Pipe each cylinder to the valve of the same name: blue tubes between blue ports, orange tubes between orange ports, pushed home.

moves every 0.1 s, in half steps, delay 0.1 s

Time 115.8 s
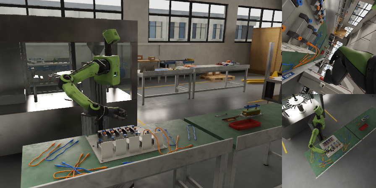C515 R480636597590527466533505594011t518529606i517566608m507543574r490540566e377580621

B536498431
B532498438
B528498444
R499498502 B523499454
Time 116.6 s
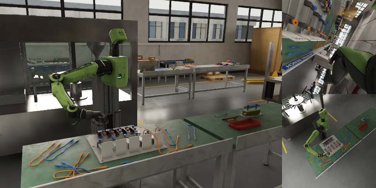C515 R450636571575527439562505578011t518529606i517566608m507543574r490540566e361580628

hold
hold
hold
hold
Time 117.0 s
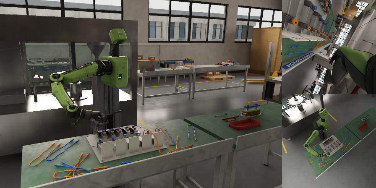C515 R450635572575527439562505578011t518529606i517566608m507543574r490540566e361580628

R501508494503508503500i500499499 B500500500
R498516486506516507500t500504499i501495498m500500499r500500499
R496522479509524510500t500501500i500499500m500500501r499500500
R494526473511530514500t500505498i501495498m500500499r500500499
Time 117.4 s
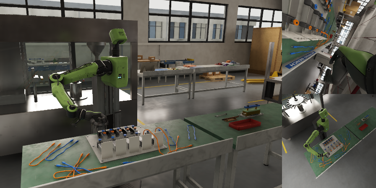C515 R450638569568531434568505573008t518530606i518563607m507543573r490540566e361581628

R491528472511534514500t500499501i500501501m500500501r500500501
R490528474510534511500
R486524476511536509500
R483520479511536509500t500499500
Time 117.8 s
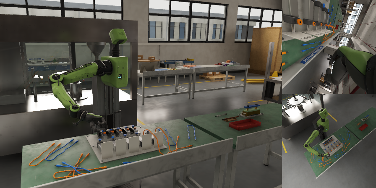C515 R447645563547543423584507554008t518531606i518563608m507543574r490540566e360582629

R482520481510536507500
R480518482509536504500
R480516482509536504500
R477514483509536504500
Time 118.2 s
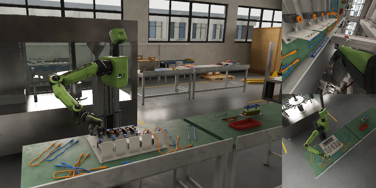C515 R441649558522551417595507530008t518530606i518564608m507543574r490540566e360585631

R475512487508536501500
R474510489508538501500
R474510490507538499500
R472508490507536499500
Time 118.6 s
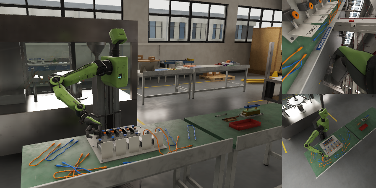C515 R435652555501556417600508506008t518530606i518564608m507543574r490540566e360587632

R470506493505536498500
R470504493505538498500
R469504495504538495500
R469502495504536495500
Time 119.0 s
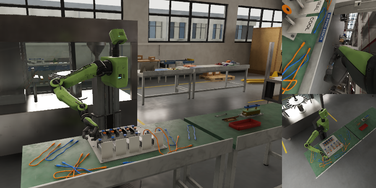C515 R428654554479560423597506478008t518530606i518564608m507543574r490540566e360590633

R469502497505536494500
R469502497503536493500
R469502497503538493500
R468502499503538493500
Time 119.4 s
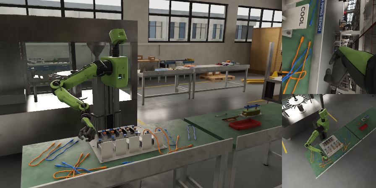C515 R419655553460565435586502449008t518530606i518564608m507543574r490540566e361595635

R470502500501536492500
R470504500501536492500
R470506500501536492500
R469506501502536490500
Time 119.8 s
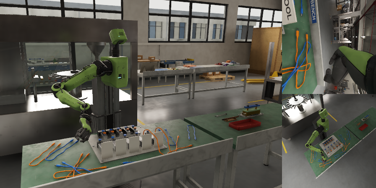C515 R412655554449568447571499429008t518530606i518564608m507543574r490540566e362599636

R471506502502536490500
R471510502502536490500
R471512502500536489500
R471512502500536489500
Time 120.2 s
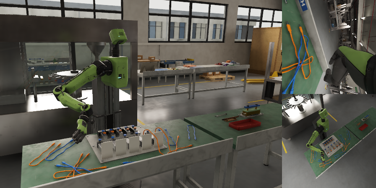C515 R406658555442573463548495413008t518530606i518564608m507543574r490540566e364605637

R472514503500536489500
R473516506500536489500
R475520506501536487500
R475522506500536489500
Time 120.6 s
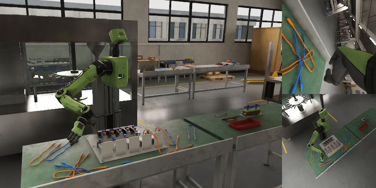C515 R399662557441579482518492402008t518530606i518564608m507543574r490540566e369612638

R474524508500536489500
R476524509499534488500
R478526510499534488500
R478530510500536489500
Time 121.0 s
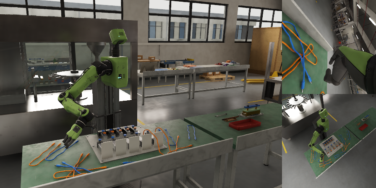C515 R394668559446584497491491401008t518530606i518564608m507543574r490540566e373616639

R478532510500536489500
R480534511500536491500
R479534513500536491500
R481534513500536491500
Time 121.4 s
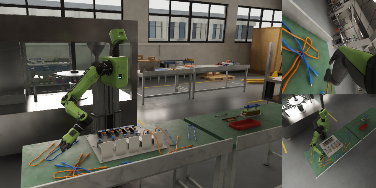C515 R390675562452587510466492406008t518530606i518564608m507543574r490540566e377620639

R483536514499538493500
R482538516499538493500
R481538518500536496500
R484534517499534497500
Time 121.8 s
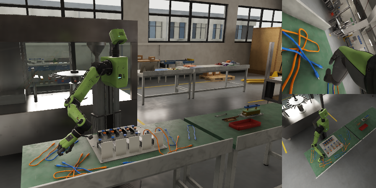C515 R386684566463590523438494422008t518530606i518564608m507543574r490540566e384625638

R491520511499522497500
hold
hold
hold
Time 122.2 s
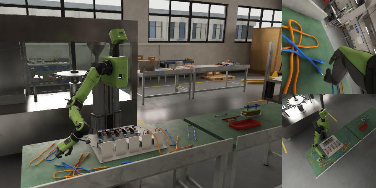C515 R384688568468591527428495431008t518530606i518564608m507543574r490540566e386626637

hold
R495512506498512499500
R490524513498522499500
R490522513499522497500
R493514510500516500500
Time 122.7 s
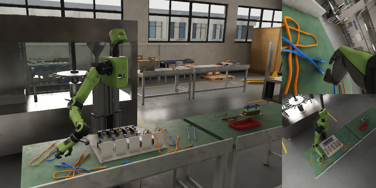C515 R383691569471591529422495437008t518530606i518564608m507543574r490540566e388627637

R496506505
hold
hold
hold
R495514506501496498500
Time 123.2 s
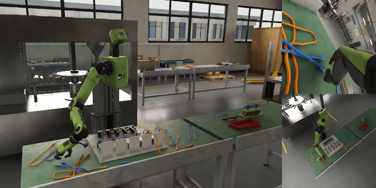C515 R382693570473591531418495443008t518530606i518564608m507543574r490540566e390627636

R490528513503492499500
R489532515503494499500
R491528511499498497500
R496522505499500497500
